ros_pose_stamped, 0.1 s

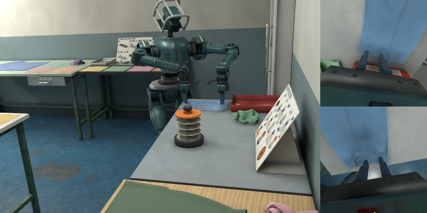R 439 -39 48, 0 0 -100, 86 -50 0, 30. L 567 162 48, 0 -1 -100, -86 51 -1, 30. Base. Camera 2468 -713 712, -92 23 -31, 26 96 -6
right_pose: {position: {x: 0.4386, y: -0.0388, z: 0.0484}, orientation: {x: -0.867, y: -0.498, z: -0.001, w: 0.001}}
right_gripper: {position: 0.0301}
left_pose: {position: {x: 0.5669, y: 0.1622, z: 0.0480}, orientation: {x: 0.493, y: -0.870, z: 0.004, w: 0.000}}
left_gripper: {position: 0.0300}
base: {forward: 0.0000, left: 0.0000, turn_left: 0.000}

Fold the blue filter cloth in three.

right_pose: {position: {x: 0.4580, y: -0.0542, z: 0.0474}, orientation: {x: -0.867, y: -0.498, z: -0.001, w: 0.001}}
left_pose: {position: {x: 0.5862, y: 0.1427, z: 0.0470}, orientation: {x: 0.492, y: -0.870, z: 0.004, w: 0.000}}
base: {forward: 0.0000, left: 0.0001, turn_left: 0.000}
